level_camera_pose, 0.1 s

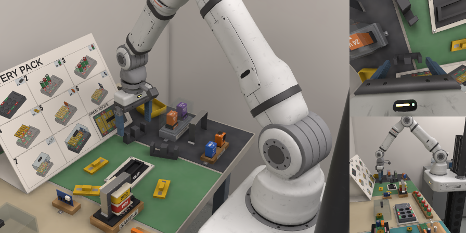R -106 771 1171, 0 100 1, -69 1 -73, 98. Base. Camera 820, 1 54 84, 100 -2 0
R473693543500600501431501427098 B500500500

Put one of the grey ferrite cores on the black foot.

R474697543500600501432501427098
